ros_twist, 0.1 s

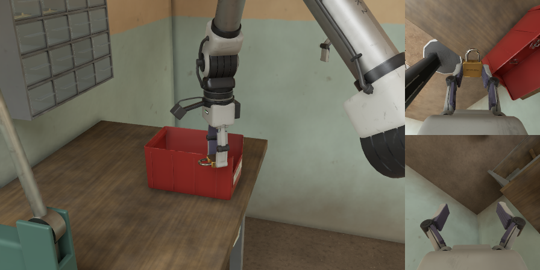R 680 -248 278, 0 0 -100, 0 100 0, 96. L 483 304 154, -1 1 -100, 99 -15 -1, 39. Camera -210 714 556, 81 -43 -40, -47 -88 0

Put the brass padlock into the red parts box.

right_twist: {linear: {x: 0.000, y: 0.000, z: 0.000}, angular: {x: 0.00, y: 0.00, z: 0.00}}
right_gripper: {position: 0.096}
left_twist: {linear: {x: 0.094, y: -0.093, z: 0.031}, angular: {x: 0.00, y: 0.03, z: -0.73}}
left_gripper: {position: 0.000}
